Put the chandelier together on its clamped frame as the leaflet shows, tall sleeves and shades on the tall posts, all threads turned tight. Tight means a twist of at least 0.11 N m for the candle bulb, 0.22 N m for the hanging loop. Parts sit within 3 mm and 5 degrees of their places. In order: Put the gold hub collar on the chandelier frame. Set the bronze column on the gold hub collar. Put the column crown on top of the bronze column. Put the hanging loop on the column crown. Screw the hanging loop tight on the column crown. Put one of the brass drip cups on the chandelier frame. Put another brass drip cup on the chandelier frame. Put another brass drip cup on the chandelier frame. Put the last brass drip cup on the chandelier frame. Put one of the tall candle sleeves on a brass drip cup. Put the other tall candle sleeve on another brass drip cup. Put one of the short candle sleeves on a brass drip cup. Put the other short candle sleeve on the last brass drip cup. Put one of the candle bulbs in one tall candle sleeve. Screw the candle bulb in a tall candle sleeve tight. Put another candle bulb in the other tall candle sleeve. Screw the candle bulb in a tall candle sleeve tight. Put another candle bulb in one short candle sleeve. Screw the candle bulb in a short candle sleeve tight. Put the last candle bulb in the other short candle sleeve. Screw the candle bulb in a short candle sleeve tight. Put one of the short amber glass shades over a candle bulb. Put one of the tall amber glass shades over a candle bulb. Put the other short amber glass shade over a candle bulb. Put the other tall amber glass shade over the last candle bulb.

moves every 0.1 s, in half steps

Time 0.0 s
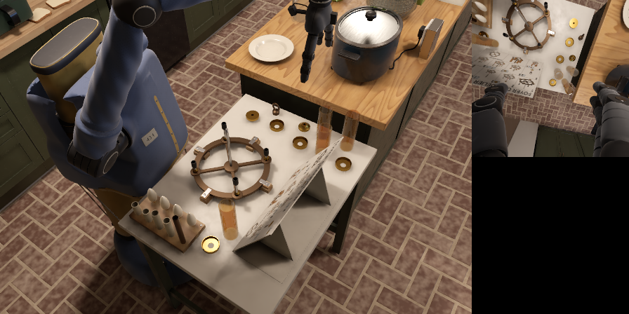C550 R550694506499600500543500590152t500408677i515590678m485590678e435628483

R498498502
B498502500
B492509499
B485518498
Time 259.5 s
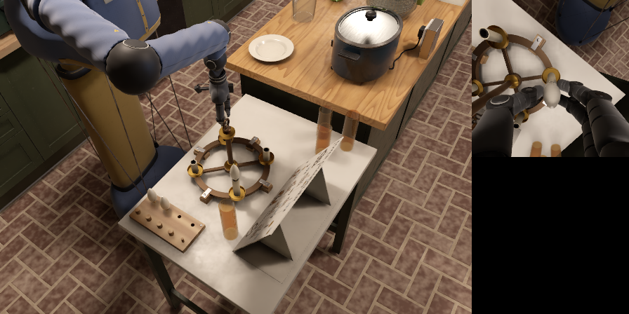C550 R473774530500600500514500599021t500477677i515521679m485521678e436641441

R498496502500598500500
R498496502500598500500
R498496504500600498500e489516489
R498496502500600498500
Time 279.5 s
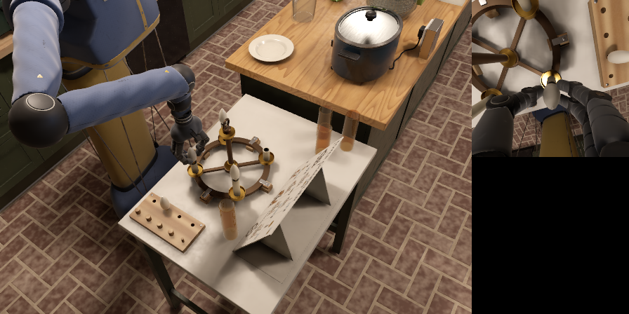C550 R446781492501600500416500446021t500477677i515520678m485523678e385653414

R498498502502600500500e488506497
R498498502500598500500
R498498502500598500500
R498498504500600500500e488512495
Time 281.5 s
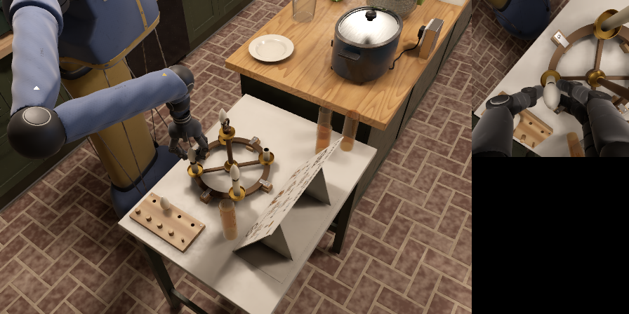C550 R444782492500600500600500500021t500477677i515520678m485522678e381661413

R502498504500596500500
R502498504500568500500
R500496502500530498500
hold
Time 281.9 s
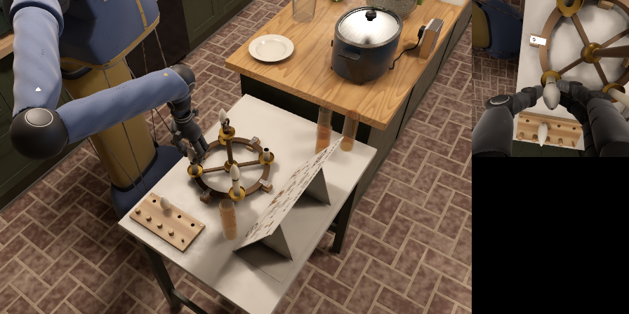C550 R445782493500600500589500454021t500477677i515520678m485522678e381663414

hold
R500496502500492500500t500508498i500496499m500493498e498484498
R500494502500482500500t500503499i500498499m500497499e504470500
R498494502498460500500t500499500i500501500m500501500e506466498
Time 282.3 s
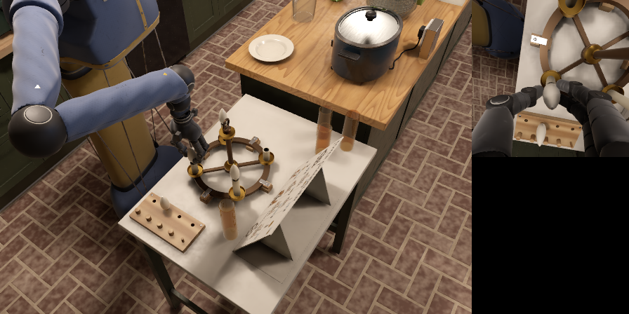C550 R445782492500600500591500459022t500476677i515520678m485522678e382659414

R498496502498436500500t500498500i500502500m500502500
R498496502500422500500t500498500i500503500m500503500e494488498
R498496502500414500500t500496500i500504500m500505500
R498498500498408500500t500496500i500505500
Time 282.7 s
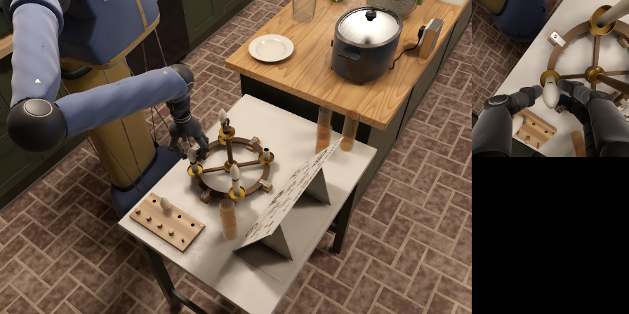C550 R445781492501600500599499510029t500473677i515523678m485526678e383656414

R498498500498406500500i500504500e494496498
R498498502498404500500i500503500
R500498502498404500500e498492500
R500498502498402502500
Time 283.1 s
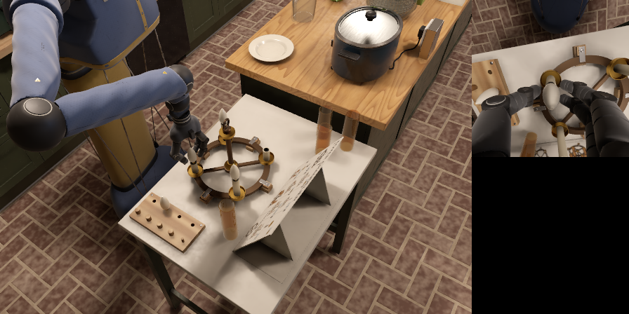C550 R444782492501600500570500572035t500470677i515527678m485528678e384655414

R502496500500402502500
R500498502500404500500e492492499
R500498502500404500500
R500498502498404500500
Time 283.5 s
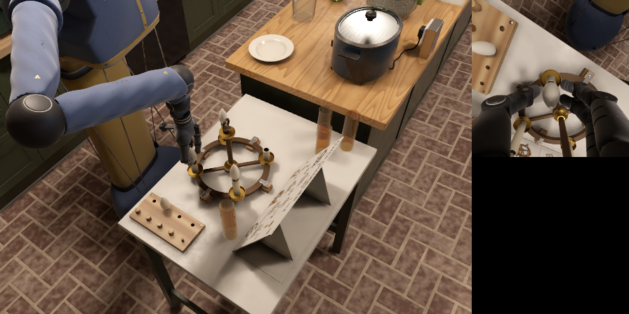C550 R445781492501600500515500599035t500470677i515528678m485528678e384653414

R500498502498402500500e498494498
R500496502498404500500
R500496504498404500500
R500496504500404500500e500492498
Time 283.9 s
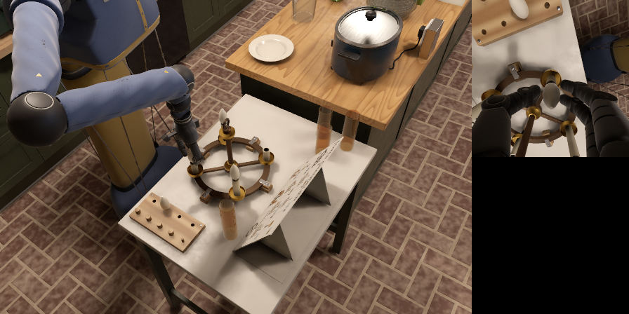C550 R445781491500600500440500580035t500470677i515528678m485528678e385652414

R500498504500406500500
R502498504498408500500
R500498504498406500500e492510497
R500498504498402500500
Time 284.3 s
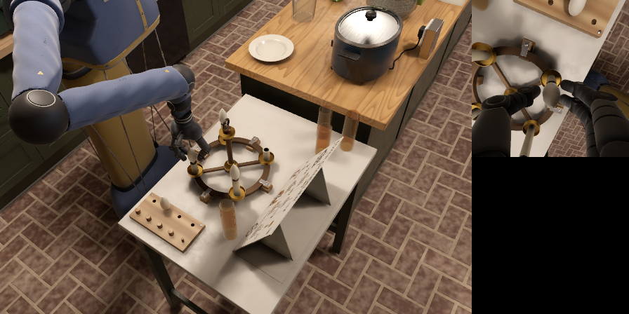C550 R445782492500600500403500523035t500470677i515528678m485528678e386651414

R500498504500402500500
R500498504500400500500e500494498
R500496504498400500500
R500496504498398500500
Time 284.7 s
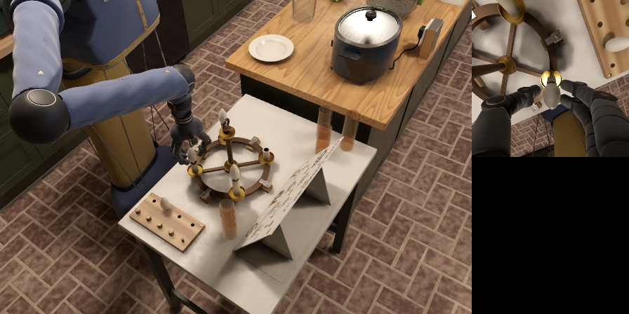C550 R446782492500600500412500453035t500470677i515528678m485528678e387650415

R498496504498400500500
R498498504500400500500e498490498
R496498504500400500500
R498498504498400500500
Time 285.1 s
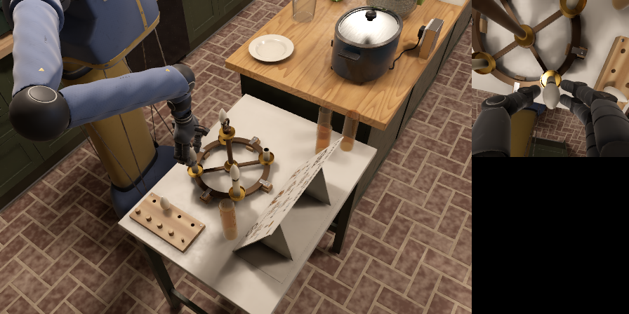C550 R446782492500600500458500409035t500470677i515528678m485528678e388648415

R496500504498402500500e500494500
R498496504500404500500
R498496504500404502500
R498496504498412500500e500494500
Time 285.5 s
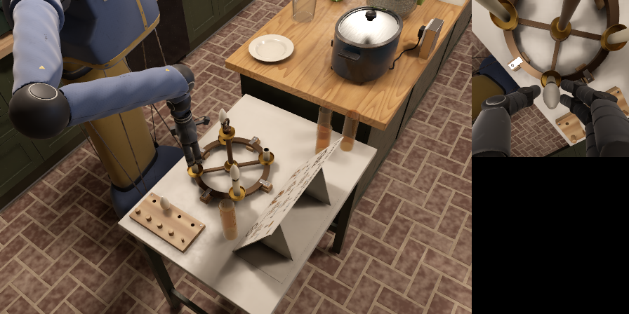C550 R445782493500600500536500407035t500470677i515528678m485528678e389647415

R498498502498446500500
hold
hold
hold
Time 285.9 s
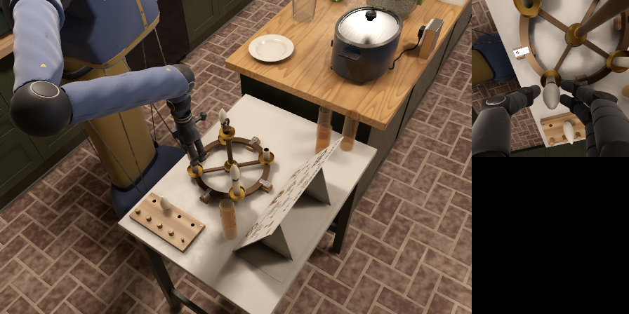C550 R445782493500600500557500418035t500470677i515528678m485528678e389646415

R500496504500506500500t500506500i500495500m500494500
R500496504500512500500
R500498504500518500500t500506500i500495500m500494500
R500498502500528500500t500506500i500495500m500494500
